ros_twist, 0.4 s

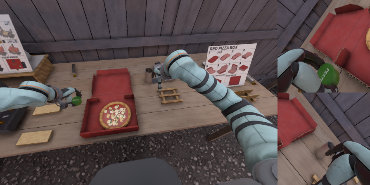R 487 -154 175, 0 0 -100, 99 14 0, 61, tips 13 -11 103, 12 89 104, 5 37 62. L 479 260 103, 1 1 -100, -96 27 0, 39, tips 13 -14 104, 18 -66 105, 3 -66 105. Base. Head -8 44. Camera 135 -11 551, 62 -10 -78, -14 -99 2

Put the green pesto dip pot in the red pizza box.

right_twist: {linear: {x: 0.000, y: -0.001, z: 0.000}, angular: {x: 0.00, y: 0.00, z: 0.00}}
right_gripper: {position: 0.061}
right_thumb: {thumb_x: 0.000, thumb_y: 0.000, thumb_z: 0.000}
right_index: {index_x: 0.000, index_y: 0.000, index_z: 0.000}
right_middle: {middle_x: 0.000, middle_y: 0.000, middle_z: 0.000}
left_twist: {linear: {x: -0.116, y: -0.145, z: -0.002}, angular: {x: -0.01, y: 0.00, z: -0.16}}
left_gripper: {position: 0.024}
left_thumb: {thumb_x: 0.000, thumb_y: -0.002, thumb_z: -0.002}
left_index: {index_x: -0.001, index_y: 0.003, index_z: 0.000}
left_middle: {middle_x: 0.001, middle_y: 0.002, middle_z: -0.002}
cmd_vel: {linear: {x: 0.000, y: 0.000}, angular: {z: 0.000}}
head: {pan: 0.00, tilt: 0.00}
